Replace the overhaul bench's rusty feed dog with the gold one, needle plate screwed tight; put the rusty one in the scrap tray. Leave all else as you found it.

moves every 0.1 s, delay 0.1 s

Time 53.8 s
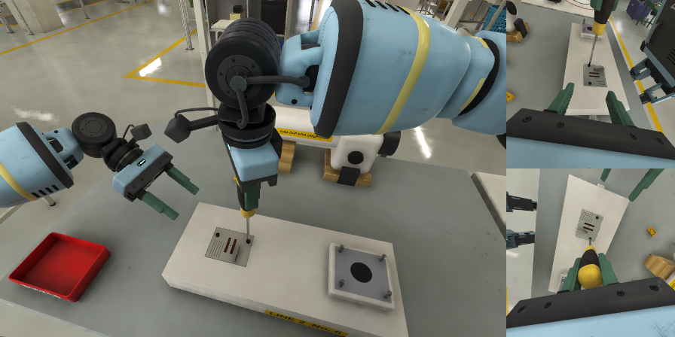C545 R497580311500600500460500592029e573529295 L466600325577552464458500409060e377570283 E506545

R499502500501441500500
R499502500500441500500
R499502500500441500500
R499502500500441499500
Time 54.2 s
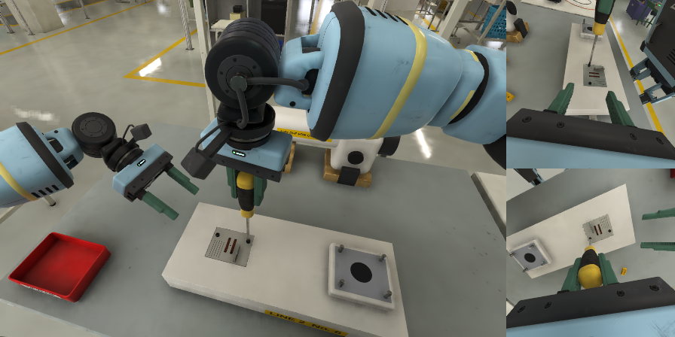C545 R497580311500600500404500528029e572533296 L466600325577552464458500409060e377570283 E506545

R499502500501441499500e499504501
R499502499501441500500
R500501500500446500500
R500497500500466500500
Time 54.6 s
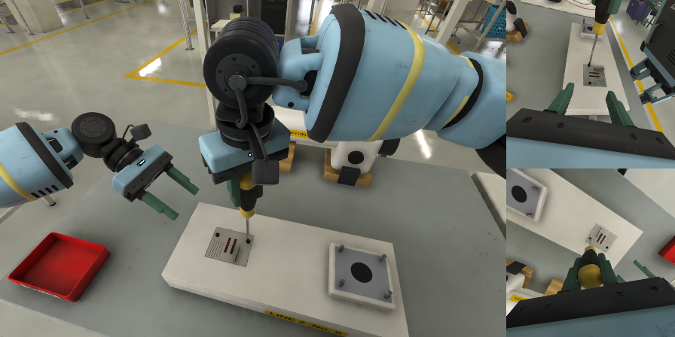C545 R496580311500600500417500444029e572535296 L466600324577552464458500409060e376570283 E506545

R500493500500492500500
R500493500501522500500
R500497500500546500500
R500500500499556500500
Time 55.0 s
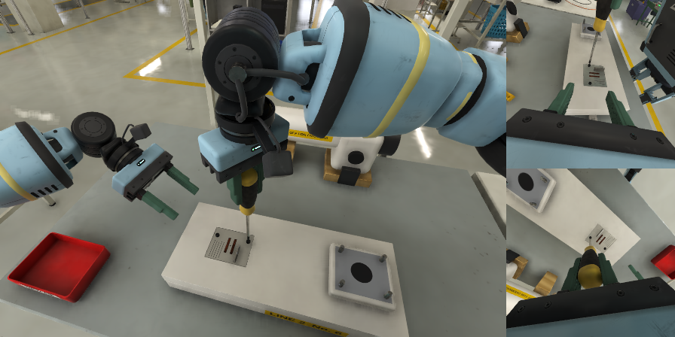C545 R496578311500600501414500448029e572535296 L466600324577552464458501409060e376569283 E506545

R500500501499557501500e501491498
R500500501500558501500
R501499500500558501500
R501501500499558501500
